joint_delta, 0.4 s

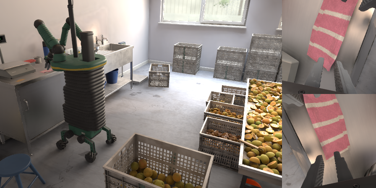R joints 9 38 39 140 -125 41 57, 443 -74 963, 54 -1 -84, 84 -12 53, 24. L joints 4 39 36 137 -124 40 56, 450 56 958, 53 1 -85, -84 -10 -53, 24. Torso joints 734. Base. Camera -1627 1630 1663, 43 -81 -39, -88 -48 1

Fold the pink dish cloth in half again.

R525403495437900340236500 L511450487415871367257500 B500500500
